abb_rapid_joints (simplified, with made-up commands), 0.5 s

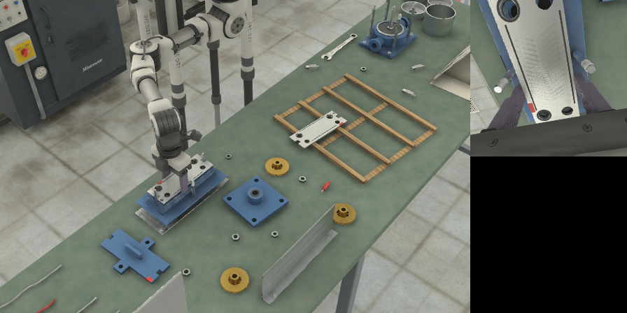R joints 80 95 -85 70 -87 96 -116, 681 -445 91, 0 0 -100, 96 28 0, 69. Torso joints 612. Base. Camera 1719 -847 1280, -61 36 -71, 52 85 -2
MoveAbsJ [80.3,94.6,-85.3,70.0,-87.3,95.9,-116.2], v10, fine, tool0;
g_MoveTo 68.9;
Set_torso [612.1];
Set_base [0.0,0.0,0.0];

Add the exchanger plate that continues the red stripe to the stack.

MoveAbsJ [80.4,94.3,-85.5,70.2,-87.6,95.5,-116.1], v10, fine, tool0;
g_MoveTo 80.9;
